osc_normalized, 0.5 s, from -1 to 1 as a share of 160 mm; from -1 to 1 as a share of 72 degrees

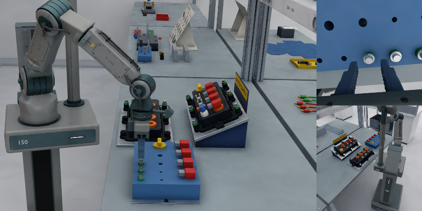R 469 309 109, 0 0 -100, 97 -26 0, 36. Base. Camera 1747 -28 780, -89 27 -36, 28 96 3

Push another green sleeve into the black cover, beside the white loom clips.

[0.005, 0.007, -0.140, 0.000, 0.000, 0.000, 0.34, 0.000, 0.000, 0.000]
